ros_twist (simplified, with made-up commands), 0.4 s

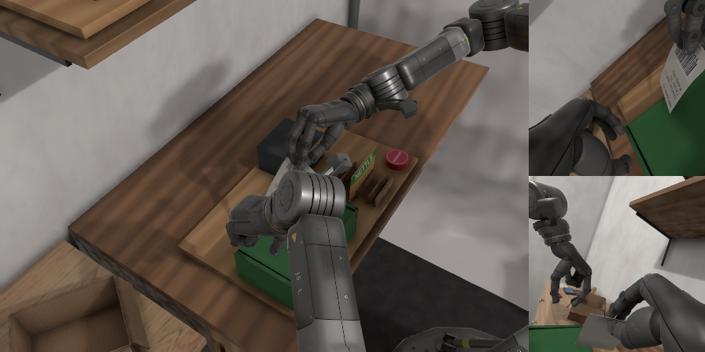R 479 22 209, 20 72 -67, 57 47 67, 0, tips 14 42 124, 23 51 125, 6 55 123, -10 43 56, -22 41 51. L 479 186 169, 0 0 -100, -98 22 0, 27, tips 15 -26 124, 23 -68 125, 6 -68 125, -10 -40 66, -21 -39 59. Base. Camera 224 608 840, 35 -60 -72, -89 -44 -6

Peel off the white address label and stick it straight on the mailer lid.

right_twist: {linear: {x: -0.037, y: 0.110, z: -0.011}, angular: {x: 0.09, y: 0.06, z: 0.64}}
right_gripper: {position: 0.000}
right_thumb: {thumb_x: 0.000, thumb_y: 0.000, thumb_z: 0.000}
right_index: {index_x: 0.000, index_y: 0.000, index_z: 0.000}
right_middle: {middle_x: 0.000, middle_y: 0.000, middle_z: 0.000}
right_ring: {ring_x: 0.000, ring_y: 0.000, ring_z: 0.000}
right_little: {little_x: 0.000, little_y: 0.000, little_z: 0.000}
left_twist: {linear: {x: 0.000, y: 0.000, z: 0.000}, angular: {x: 0.00, y: 0.00, z: 0.00}}
left_gripper: {position: 0.029}
left_thumb: {thumb_x: 0.000, thumb_y: 0.000, thumb_z: 0.000}
left_index: {index_x: 0.000, index_y: 0.000, index_z: 0.000}
left_middle: {middle_x: 0.000, middle_y: 0.000, middle_z: 0.000}
left_ring: {ring_x: 0.000, ring_y: 0.000, ring_z: 0.000}
left_little: {little_x: 0.000, little_y: 0.000, little_z: 0.000}
cmd_vel: {linear: {x: 0.000, y: 0.000}, angular: {z: 0.000}}
